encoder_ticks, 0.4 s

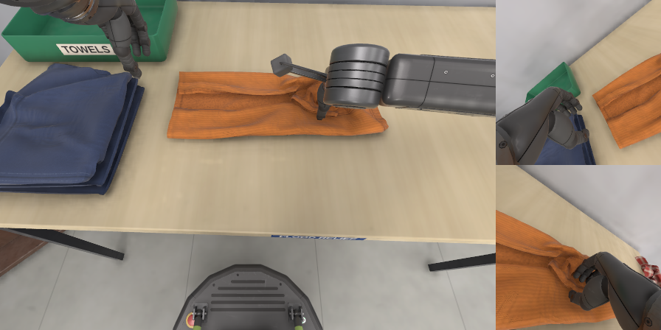R joints 98 42 -94 120 45 -93 99, 516 -163 24, 7 -2 -100, 93 -35 8, 25, tips 15 27 124, 21 67 125, 4 67 125, -13 68 121, -28 70 109. L joints 128 51 -104 118 75 -75 71, 511 188 151, 0 0 -100, -100 -2 0, 39, tips 15 -20 124, 21 -74 125, 4 -74 125, -13 -75 122, -27 -76 110. Torso joints 173. Base. Head 0 52. Camera 154 0 434, 47 0 -88, 0 -100 0
3168,2527,977,3416,2563,994,3178,25,15,27,124,21,67,125,4,67,125,-13,68,121,-28,70,109,3509,2628,867,3389,2898,1190,2852,39,15,-20,124,21,-74,125,4,-74,125,-13,-75,122,-27,-76,110,173,0,0,2048,2049,2635

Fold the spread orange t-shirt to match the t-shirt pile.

3165,2526,975,3415,2559,996,3179,24,15,29,124,21,66,125,4,67,125,-13,63,121,-28,66,109,3509,2627,867,3389,2898,1190,2852,39,15,-20,124,21,-74,125,4,-74,125,-13,-74,122,-27,-76,110,173,0,0,2048,2049,2635
